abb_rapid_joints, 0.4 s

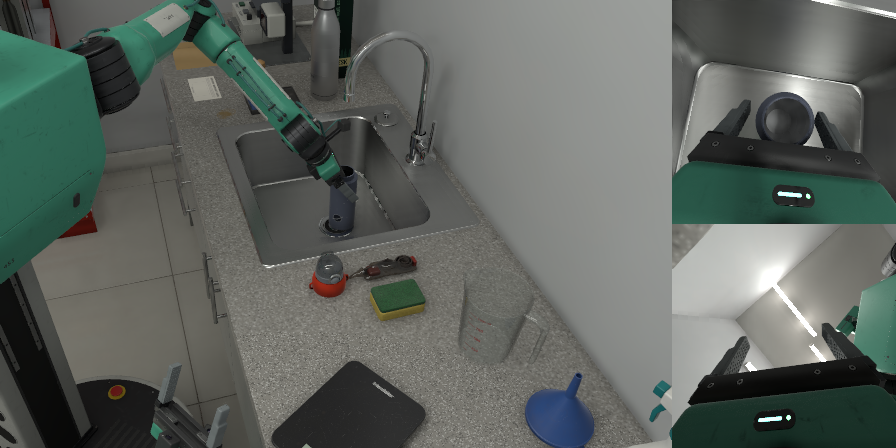R joints 19 22 -61 77 18 88 -155, 460 -53 987, 10 40 91, -97 26 0, 108. L joints 111 108 -146 108 28 -44 80, 370 686 867, 41 40 -82, 69 -73 -1, 95. Torso joints 736. Camera 912 -531 1911, -32 68 -66, 89 45 4
T_ROB_R: MoveAbsJ [19.1,22.3,-60.7,76.9,18.4,88.4,-155.2], vmax, fine, tool0;
T_ROB_R: g_MoveTo 107.7;
T_ROB_L: MoveAbsJ [110.8,107.6,-146.5,108.3,28.1,-43.7,80.4], vmax, fine, tool0;
T_ROB_L: g_MoveTo 95.2;
Set_torso [736.0];

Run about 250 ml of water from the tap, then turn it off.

T_ROB_R: MoveAbsJ [19.1,22.2,-60.7,76.8,18.4,88.5,-155.2], vmax, fine, tool0;
T_ROB_L: MoveAbsJ [97.4,111.5,-130.7,117.6,30.0,-48.2,79.5], vmax, fine, tool0;
